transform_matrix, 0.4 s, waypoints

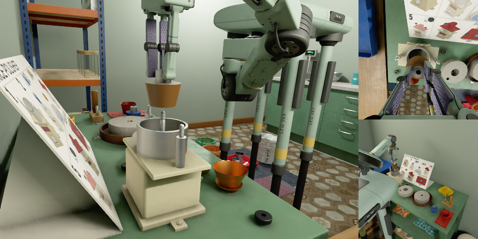R 726 234 1111, 0 0 -100, -9 -100 0, 26. Base. Camera 965 590 1135, -60 -76 -26, -79 61 5
matrix: 0.996 -0.087 0.002 0.726 -0.087 -0.996 -0.003 0.234 0.003 0.003 -1.000 1.111; gripper: 0.026
base: 0.000 0.000 0.000

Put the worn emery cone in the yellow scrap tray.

matrix: 0.978 -0.208 0.001 0.744 -0.208 -0.978 -0.004 0.086 0.001 0.004 -1.000 1.117; gripper: 0.016
